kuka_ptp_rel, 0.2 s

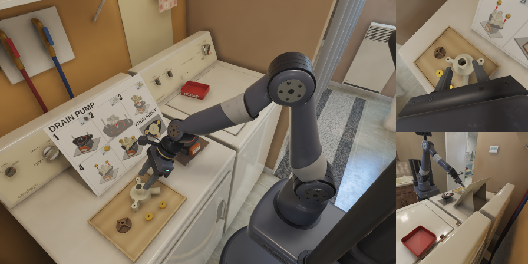R joints -29 29 94 47 31 108, 487 328 100, 28 57 -77, 91 -42 1, 50. Torso joints 511. Camera 42 553 757, 49 -54 -69, -75 -67 0

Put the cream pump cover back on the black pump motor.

PTP_REL {A1 -0.65, A2 2.80, A3 -0.76, A4 2.83, A5 -1.45, A6 -2.41}
GRIP(42.0)
